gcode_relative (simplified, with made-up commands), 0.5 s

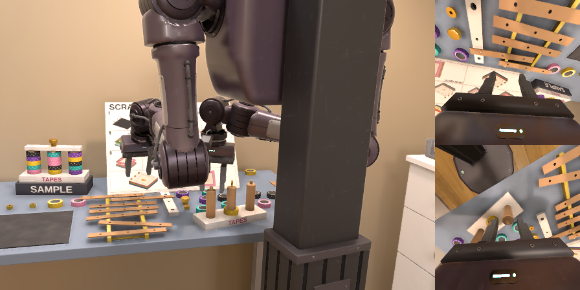R 291 36 104, 1 0 -100, 52 86 0, 42. L 487 188 105, 43 0 -90, 1 100 0, 51. Base. Camera -691 471 472, 89 -40 -23, -41 -91 4

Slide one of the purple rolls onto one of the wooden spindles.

T1 G91 G1 X47.8 Y-72.5 Z52.8 A-3.3 B-5.0 C5.3 S41.8
T2 G91 G1 X-7.3 Y-33.5 Z-7.7 A0.1 B1.4 C1.5 S50.6
